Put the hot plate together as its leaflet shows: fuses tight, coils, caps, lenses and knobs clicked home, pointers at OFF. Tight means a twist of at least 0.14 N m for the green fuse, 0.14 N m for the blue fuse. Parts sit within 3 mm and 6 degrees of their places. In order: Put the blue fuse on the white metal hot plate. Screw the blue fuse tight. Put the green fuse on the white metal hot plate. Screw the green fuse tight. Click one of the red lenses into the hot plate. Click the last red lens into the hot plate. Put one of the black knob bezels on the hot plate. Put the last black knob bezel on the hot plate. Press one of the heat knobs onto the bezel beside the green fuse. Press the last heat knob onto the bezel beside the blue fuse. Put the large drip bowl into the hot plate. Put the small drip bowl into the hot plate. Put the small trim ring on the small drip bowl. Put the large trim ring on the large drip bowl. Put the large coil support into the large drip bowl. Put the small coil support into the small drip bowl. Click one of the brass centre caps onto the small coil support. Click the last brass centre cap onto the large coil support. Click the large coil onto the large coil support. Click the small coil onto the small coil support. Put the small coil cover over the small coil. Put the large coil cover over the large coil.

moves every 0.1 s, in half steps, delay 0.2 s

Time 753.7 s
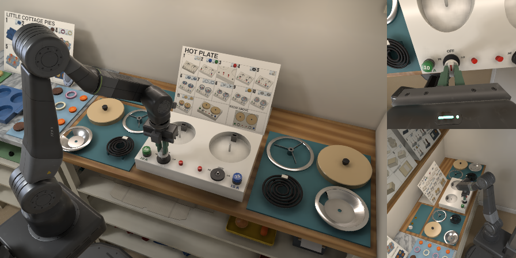C545 R470730449500600500593500464012e410607419

R500506500
R500514500
R500520500
R499520498
R499520498
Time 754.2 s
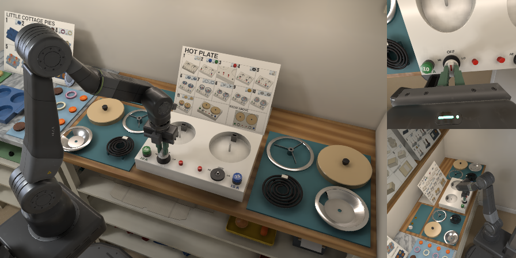C545 R470733449500600500593500464012e412608421

R498520501
R498512501
hold
hold
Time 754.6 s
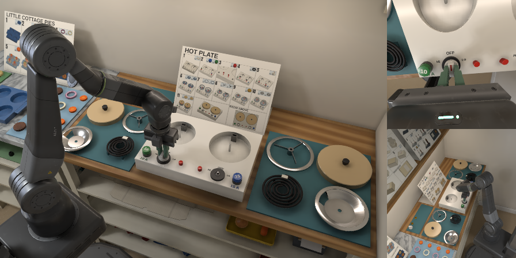C545 R470735448500600500593500464012e413609422

R498506501
R497502499500500500514
R497502499500498500511
hold
R498500501500500500500
R498500501
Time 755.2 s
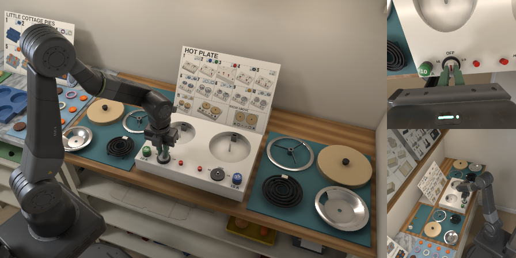C545 R470735448500600500593500464015e413609422

hold
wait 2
R498464501
R494428507500500500504
R482416531
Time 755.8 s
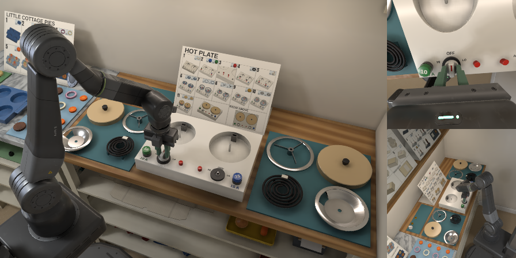C545 R470734449500600500593500464023e411608421

R470428558500498500500
R460454581
R454480594500498500500
R452502600
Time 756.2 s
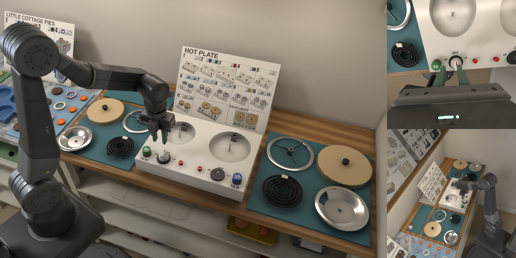C545 R465718460500600500594500465027e402605418

R452512600501498502500
R452516600503496501500
R451516598
R451516598502498499500
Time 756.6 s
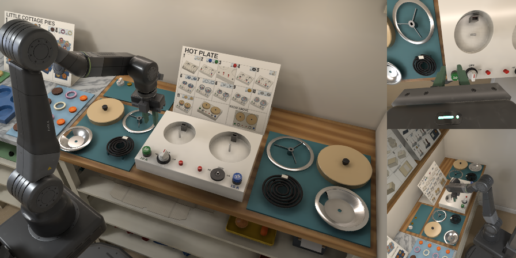C545 R456719479500600499594500466027e401607428

R452518600500498500500
R452518600
R451516598503498501500
R451516598503496501500
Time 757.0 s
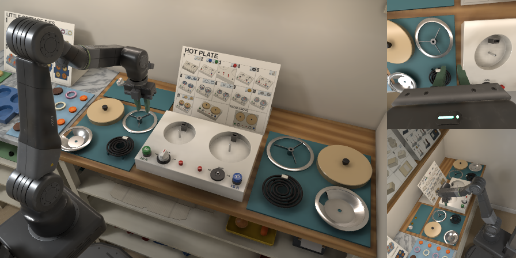C545 R446722500500600499595499468027e400612441

R451516598
R451516598
R453516597502498499500
R453516597502496499500
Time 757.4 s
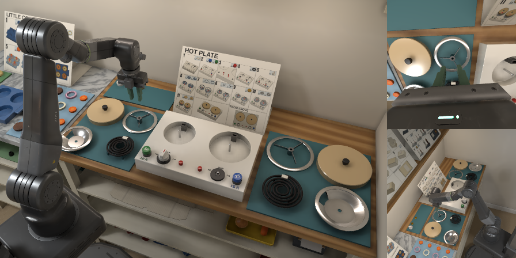C545 R436726521500600499595500469027e397619454

R453516597
R453516595501498502500
R453516597501496502500
R453514597
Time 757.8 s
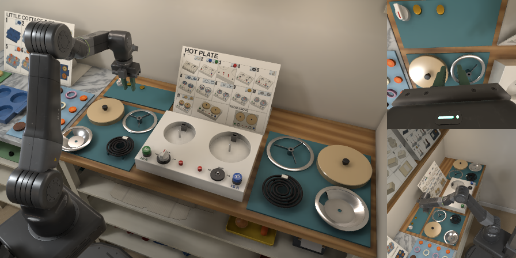C545 R424730545500600499596500471027e394630468

R453514597502498499500
R453516597502498499500
R453518595
R457530589503498501500
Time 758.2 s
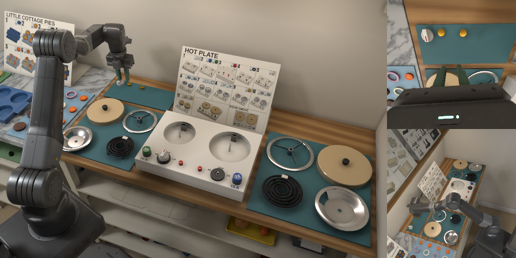C545 R414734567500600499596499473027e389645483

R463542578
R477552548
R492550516
R500528500
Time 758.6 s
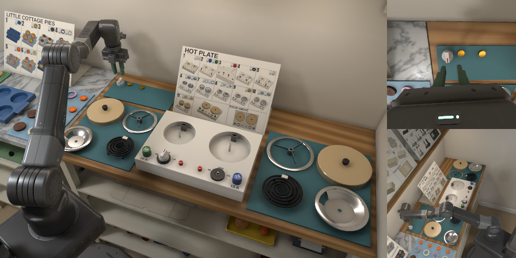C545 R407741583500600500597500474027e385666494

R501508497
hold
hold
hold
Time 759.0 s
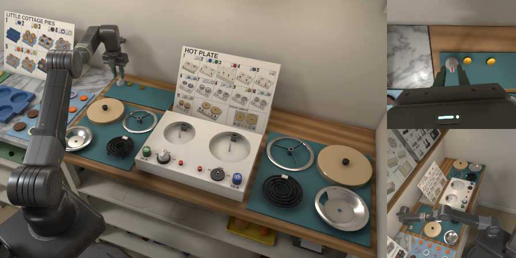C545 R406747584500600500597500474027e385668495

hold
R502496495
hold
R502496495
hold
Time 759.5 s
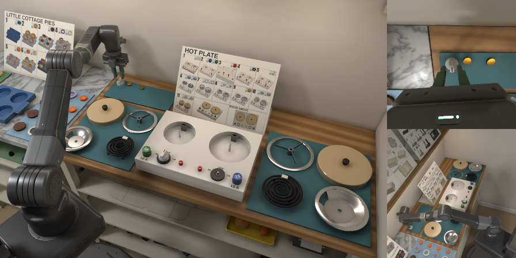C545 R406746583500600500597500474027e386667495

hold
hold
R499516498
R498532496500498500500
R500530496
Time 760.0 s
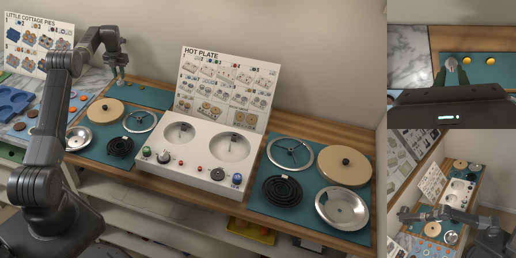C545 R406748583500600500597500474027e386667495

R501516497
hold
hold
R499496498500500500473
